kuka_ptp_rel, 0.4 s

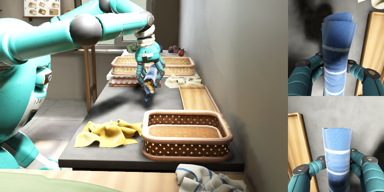R joints 129 49 -81 86 95 -87 -113, 586 -59 91, 15 -1 -99, -99 2 -15, 13, tips 0 -15 144, 12 15 146, -12 15 146. L joints 146 52 -109 88 -68 70 57, 590 90 90, 15 0 -99, 99 -3 15, 14, tips 0 17 144, 12 -14 146, -12 -14 146. Torso joints 332. Base. Camera 609 -1269 391, -4 96 -27, 100 4 0

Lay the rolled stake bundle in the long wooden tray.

R: PTP_REL {A1 0.14, A2 -0.57, A3 0.16, A4 -1.76, A5 -0.97, A6 0.31, A7 -2.18}
R: GRIP(0.2)
L: PTP_REL {A1 0.31, A2 -0.21, A3 -0.18, A4 -0.63, A5 -0.78, A6 -0.37, A7 1.44}
L: GRIP(0.0)
